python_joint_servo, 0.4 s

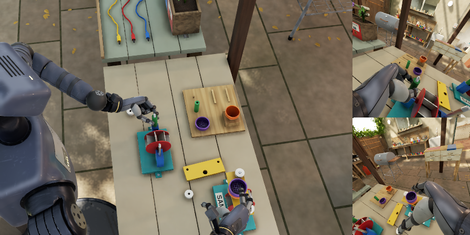R joints 17 80 -28 116 -84 27 -140, 500 -262 302, 7 76 -64, 100 -9 0, 96, tips 15 -12 123, 21 106 124, 4 106 125, -13 107 122, -28 104 102. L joints 1 55 -46 122 -22 -38 137, 450 160 135, 40 -70 -59, -87 -50 0, 4, tips 18 -34 124, 18 -61 125, 6 -45 63, -10 -43 56, -22 -42 51. Torso joints 791. Base. Camera 189 -553 1403, 23 46 -86, 91 -41 2
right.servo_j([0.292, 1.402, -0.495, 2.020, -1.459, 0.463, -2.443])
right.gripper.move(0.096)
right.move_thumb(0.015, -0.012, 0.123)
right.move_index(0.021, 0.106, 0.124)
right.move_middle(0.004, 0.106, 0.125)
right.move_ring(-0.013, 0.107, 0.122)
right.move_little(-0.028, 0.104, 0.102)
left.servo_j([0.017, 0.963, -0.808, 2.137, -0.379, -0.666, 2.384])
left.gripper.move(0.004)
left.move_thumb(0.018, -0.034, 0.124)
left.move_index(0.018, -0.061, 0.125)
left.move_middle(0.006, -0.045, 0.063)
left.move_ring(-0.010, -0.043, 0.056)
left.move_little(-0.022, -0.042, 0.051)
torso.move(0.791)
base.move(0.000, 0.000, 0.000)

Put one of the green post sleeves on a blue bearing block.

left.servo_j([0.002, 0.940, -0.806, 2.101, -0.413, -0.641, 2.397])
left.gripper.move(0.000)
left.move_thumb(0.017, -0.034, 0.124)
left.move_index(0.018, -0.060, 0.125)
left.move_little(-0.021, -0.041, 0.052)
